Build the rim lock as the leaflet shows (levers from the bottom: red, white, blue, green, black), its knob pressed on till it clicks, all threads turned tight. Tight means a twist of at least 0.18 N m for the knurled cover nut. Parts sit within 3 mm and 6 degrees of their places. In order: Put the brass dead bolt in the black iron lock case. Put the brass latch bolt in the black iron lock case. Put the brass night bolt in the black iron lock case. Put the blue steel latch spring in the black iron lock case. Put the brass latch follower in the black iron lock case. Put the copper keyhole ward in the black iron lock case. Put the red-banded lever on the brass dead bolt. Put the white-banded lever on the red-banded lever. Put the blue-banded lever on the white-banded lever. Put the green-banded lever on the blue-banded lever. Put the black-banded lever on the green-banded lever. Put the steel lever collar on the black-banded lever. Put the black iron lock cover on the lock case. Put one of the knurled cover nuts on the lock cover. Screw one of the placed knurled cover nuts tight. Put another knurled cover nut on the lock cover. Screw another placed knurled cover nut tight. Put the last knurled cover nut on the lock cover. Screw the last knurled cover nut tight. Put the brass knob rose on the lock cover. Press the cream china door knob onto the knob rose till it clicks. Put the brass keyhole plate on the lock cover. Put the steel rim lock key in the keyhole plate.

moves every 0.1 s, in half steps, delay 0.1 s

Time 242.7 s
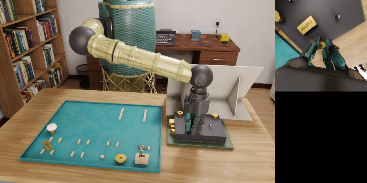C528 R558644432501600501545500411021e446564472

R500500500500598500500
R500500500501600502500
R500500500501598502500
R500500500501598502500e504490502
R500500500500598500500
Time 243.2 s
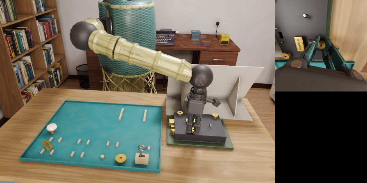C528 R558644432501600501453501412021e447559473

R500500500500602500500
R500502500501604502500
R500502500501604502500
R500502500501602502500
R500502500498602501500
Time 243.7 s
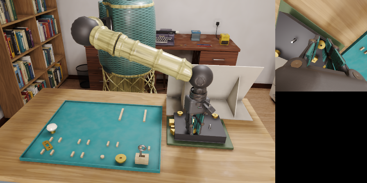C528 R558644432501600501400501490021e449555474

R500502500500602503500
R500502500501604502500
R500502500500604500500
R500502500501602502500
R500502500501604502500
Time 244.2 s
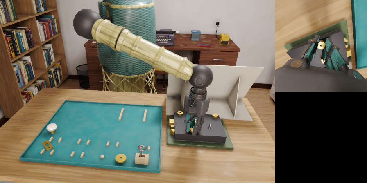C528 R558644432502600500437501578021e452548476

R500502500501604502500
R500502500501586502500
R500502500500558503500
R501502502501538502500e529464518
R502502503501534502500e568420544
